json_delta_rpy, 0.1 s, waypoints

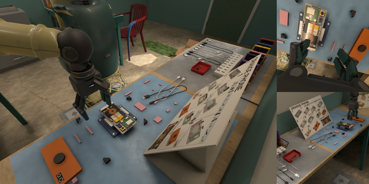R 589 -324 100, 0 0 -100, 1 -100 0, 84. Base. Camera 947 -449 480, -53 52 -67, 70 71 -1

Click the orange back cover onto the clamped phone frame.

{"arm": {"position": {"x": 14.6, "y": -70.6, "z": 0.0}, "rotation": {"roll": -0.4, "pitch": 0.0, "yaw": -0.6}, "grip": 0.77}, "base": {"forward": 0.2, "left": 0.0, "turn_left": 0.0}}
